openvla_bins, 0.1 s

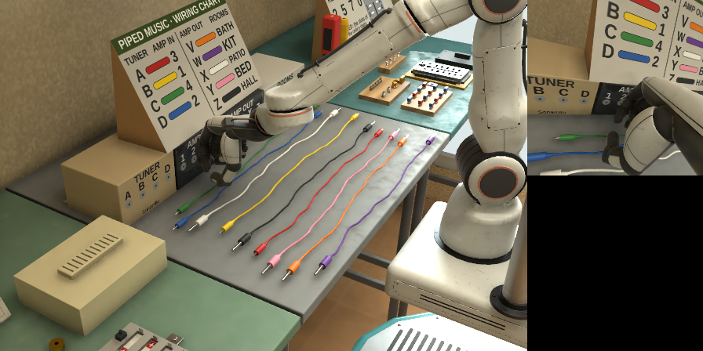R -116 3 1441, -33 82 46, -48 -57 67, 7, tips 25 46 155, 25 87 156, 9 62 106, -14 57 94, -30 55 84. Base. Camera 800, 0 -85 -52

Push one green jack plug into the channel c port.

128 129 129 128 128 128 13 128 128 128 128 128 128 128 128 128 128 128 128 128 128 128 128 128 128
